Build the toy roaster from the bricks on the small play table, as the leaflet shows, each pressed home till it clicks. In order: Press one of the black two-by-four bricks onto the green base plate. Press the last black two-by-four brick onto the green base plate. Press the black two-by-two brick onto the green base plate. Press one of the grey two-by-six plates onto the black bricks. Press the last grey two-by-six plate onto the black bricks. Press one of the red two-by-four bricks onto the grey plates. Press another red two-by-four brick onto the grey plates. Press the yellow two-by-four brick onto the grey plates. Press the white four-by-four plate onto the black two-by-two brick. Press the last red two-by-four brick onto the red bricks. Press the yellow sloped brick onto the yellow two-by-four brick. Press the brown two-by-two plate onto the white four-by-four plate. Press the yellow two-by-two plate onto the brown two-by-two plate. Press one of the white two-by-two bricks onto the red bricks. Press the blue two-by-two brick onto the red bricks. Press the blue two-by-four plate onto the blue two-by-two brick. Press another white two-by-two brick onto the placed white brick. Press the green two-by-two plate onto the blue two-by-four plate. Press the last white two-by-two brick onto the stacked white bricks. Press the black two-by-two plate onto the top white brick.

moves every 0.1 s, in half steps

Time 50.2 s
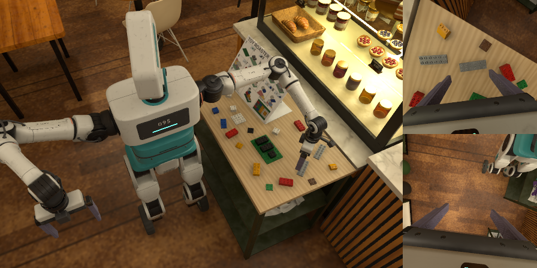C553 R394751346500600500591500540128e339693399 L617826455500600500450500414116e577732516

B519500498
hold
hold
hold
hold
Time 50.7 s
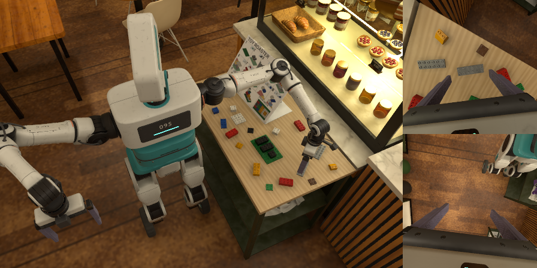C553 R395751344500600500592500540128e340692395 L618826453500600500450500414116e579732511

hold
hold
hold
L502520496
L505540492
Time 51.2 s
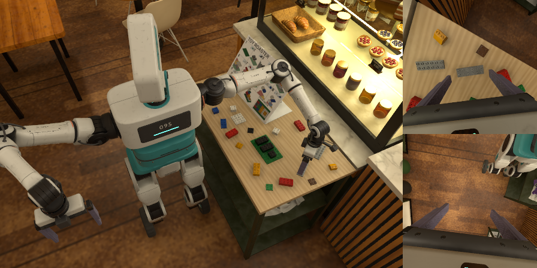C553 R395751344500600500592500540128e340692395 L618829452500600500450500414116e579732510

L505544494
L502538498
L500528500
L500516500500500500460
L500506500500500500460
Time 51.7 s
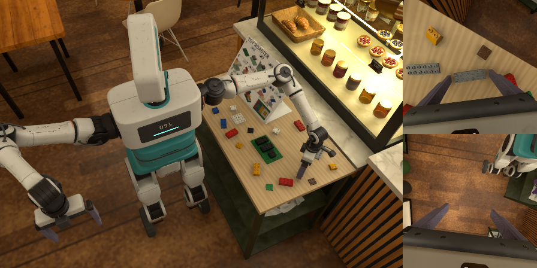C553 R395751344500600500592500540128e340693395 L619837452500600500450500414116e581734506

L500502500500500498460
hold
hold
L500500500500500500460
L500496500500500502490
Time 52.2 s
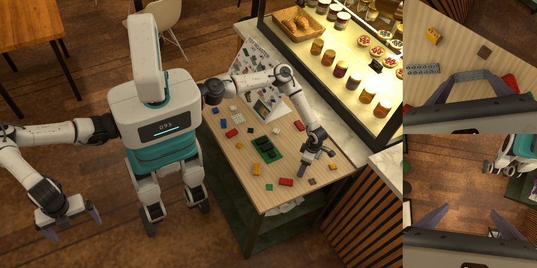C553 R395751344500600500592500540128e340693395 L619837452500600500450500414095e581734506

L500474500500500500490
L496452504500496500490
L471452527500480500500
L447464551500462500500
L434476562500454500500
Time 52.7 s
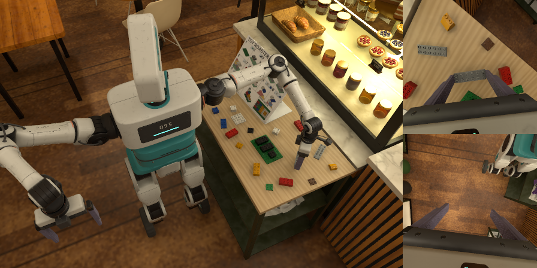C553 R395751344500600500592500540128e340692395 L613828457501600500464500407095e576730516

L427484563500452502500e454486574
L425488565500452504500
L427492565500452502500
L427496567502452502500
L427498565500454502500e436478558
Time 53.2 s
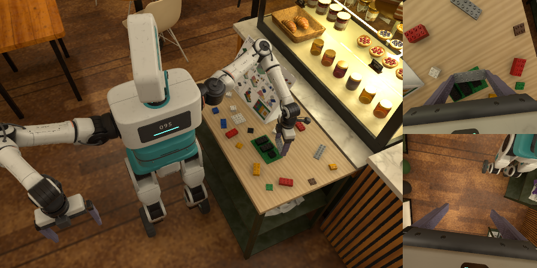C553 R395751344500600500592500540128e340692395 L592824475501600500510500400095e561724536

L433502564500456502500e437484550
L442506559500460502500e442486540
L457512544502470502500
L473514529502480500500
L486510515500488500500
